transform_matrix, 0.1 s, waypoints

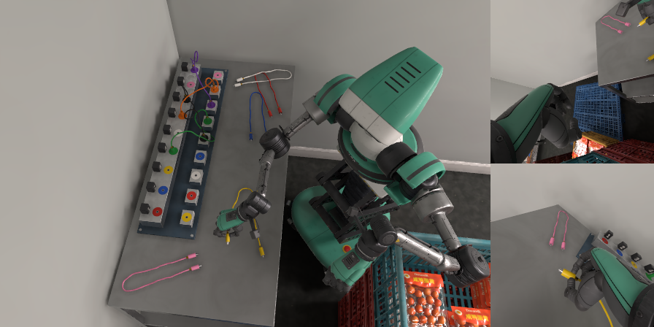R 667 -14 73, 10 8 -99, 88 -46 6, 1, tips 18 35 106, 18 58 108, 7 45 63, -10 43 56, -22 41 51. L 483 345 281, 2 26 -97, -100 9 0, 11, tips 17 -28 106, 18 -65 108, 6 -44 74, -10 -40 66, -22 -39 60. Base. Camera 846 467 1412, -25 -45 -86, -86 51 -2
right matrix: 0.456 0.884 0.102 0.667 0.883 -0.464 0.077 -0.014 0.115 0.055 -0.992 0.073; gripper: 0.001; thumb: 0.018 0.035 0.106; index: 0.018 0.058 0.108; middle: 0.007 0.045 0.063; ring: -0.010 0.043 0.056; little: -0.022 0.041 0.051
left matrix: -0.090 -0.996 0.024 0.483 -0.962 0.094 0.257 0.345 -0.258 0.000 -0.966 0.281; gripper: 0.011; thumb: 0.017 -0.028 0.106; index: 0.018 -0.065 0.108; middle: 0.006 -0.044 0.074; ring: -0.010 -0.040 0.066; little: -0.022 -0.039 0.060
base: 0.000 0.000 0.000

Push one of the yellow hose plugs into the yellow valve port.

right matrix: 0.344 0.938 0.041 0.683 0.924 -0.330 -0.195 -0.047 -0.170 0.105 -0.980 0.103; gripper: 0.000; thumb: 0.022 0.062 0.087; index: 0.026 0.031 0.085; little: -0.021 0.041 0.052
left matrix: -0.093 -0.995 0.023 0.483 -0.960 0.096 0.263 0.345 -0.264 0.003 -0.965 0.281; gripper: 0.012; thumb: 0.018 -0.027 0.107; index: 0.018 -0.066 0.107
